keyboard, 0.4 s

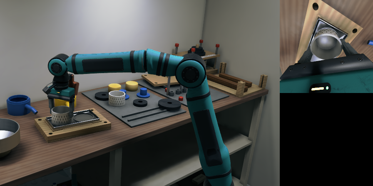R -312 665 1421, 0 100 0, -95 0 31, 87. Base. Camera 749, 2 36 93, 100 -6 0

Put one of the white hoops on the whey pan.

> f1 x2
